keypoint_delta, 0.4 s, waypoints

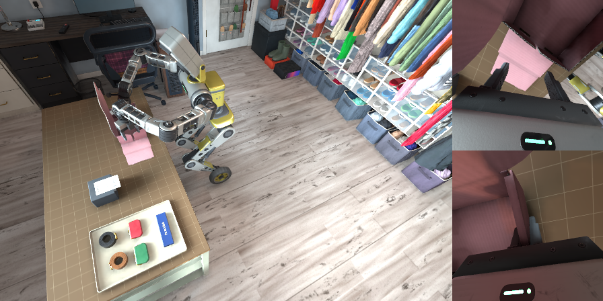R -626 1083 1097, -30 94 -16, -46 0 89, 9. L -478 995 846, -1 100 0, 66 1 75, 74. Base. Camera 1104, 5 80 60, 100 -6 0

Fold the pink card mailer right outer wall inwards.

R499512501498500504502500496 L529506446454499518551501485
